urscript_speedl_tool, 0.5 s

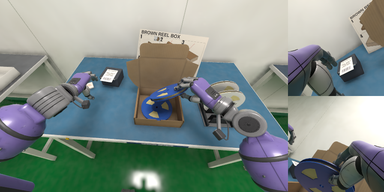R 142 335 296, -48 65 59, -41 -76 50, 7, tips 17 35 124, 24 57 126, 4 57 125, -12 56 122. L -235 383 354, 2 91 42, -3 42 -91, 74, tips 15 -2 125, 21 -91 125, 4 -92 125, -12 -92 122. Base. Camera 556, 0 78 63, 100 0 0

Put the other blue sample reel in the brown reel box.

speedl(in_tool([0.028, 0.004, 0.085, -0.22, 0.11, -0.10]), a=5) # right
rq_move(255) # right
set_thumb([0.000, 0.000, 0.000]) # right
set_index([-0.001, -0.003, -0.002]) # right
set_middle([0.000, 0.000, 0.000]) # right
set_ring([0.000, 0.000, 0.000]) # right
speedl(in_tool([0.000, 0.000, 0.000, 0.00, 0.00, 0.00]), a=5) # left
rq_move(59) # left
set_thumb([0.000, 0.000, 0.000]) # left
set_index([0.000, 0.000, 0.000]) # left
set_middle([0.000, 0.000, 0.000]) # left
set_ring([0.000, 0.000, 0.000]) # left
set_base([0.000, 0.000, 0.000])
